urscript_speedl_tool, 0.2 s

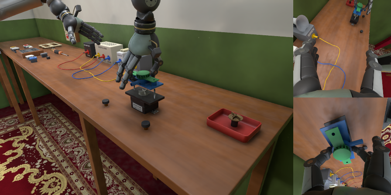R -21 219 597, -9 98 16, -89 0 -46, 45, tips 0 -33 145, 23 82 144, 0 30 147, -23 78 145. L -284 145 924, 63 59 -50, -56 -10 -82, 126, tips 0 76 145, 23 -74 147, 0 -74 147, -23 -74 147. Base. Camera 335, -2 44 90, 100 5 0

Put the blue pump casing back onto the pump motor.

speedl(in_tool([0.000, 0.000, 0.000, 0.00, 0.00, -0.04]), a=5) # right
rq_move(193) # right
set_thumb([0.000, 0.000, 0.000]) # right
set_index([0.000, 0.000, 0.000]) # right
set_middle([0.000, 0.000, 0.000]) # right
set_ring([0.000, 0.000, 0.000]) # right
speedl(in_tool([0.000, 0.000, 0.000, 0.00, 0.00, 0.00]), a=5) # left
rq_move(0) # left
set_thumb([0.000, 0.000, 0.000]) # left
set_index([0.000, 0.000, 0.000]) # left
set_middle([0.000, 0.000, 0.000]) # left
set_ring([0.000, 0.000, 0.000]) # left
set_base([0.000, 0.000, 0.00])
